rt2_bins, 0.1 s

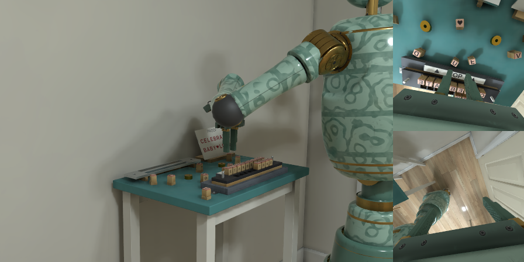R 339 -457 342, 0 0 -100, 0 -100 0, 110. L 393 281 99, -1 0 -100, 23 -97 0, 30. Base. Camera -804 1380 438, 77 -61 -17, -62 -78 1

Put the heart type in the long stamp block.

0 128 128 128 128 128 128 0 136 132 128 127 128 165 186 128 128 128
